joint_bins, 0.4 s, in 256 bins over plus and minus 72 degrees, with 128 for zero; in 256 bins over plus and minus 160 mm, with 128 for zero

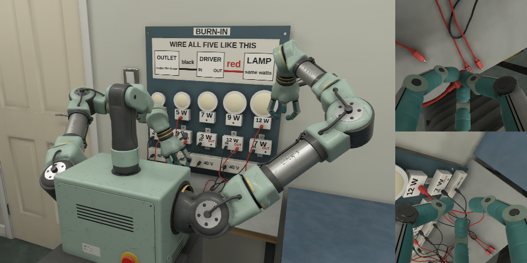R joints 150 51 -110 93 -109 109 3, 503 -328 373, 56 1 -83, -83 -2 -56, 23, tips 0 -19 147, 17 10 146, -17 10 147. L joints 122 31 -106 120 -84 62 -11, 410 8 131, 9 -43 -90, 18 -88 43, 5, tips 0 6 144, 12 -4 146, -12 -4 147. Torso joints 196. Base. Camera -505 -367 583, 91 32 -28, 34 -94 2

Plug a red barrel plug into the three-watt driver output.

128 128 128 128 128 128 128 41 128 128 128 128 128 128 128 128 128 139 112 122 124 108 129 184 0 128 128 128 128 128 128 128 128 128 129 128 128 128
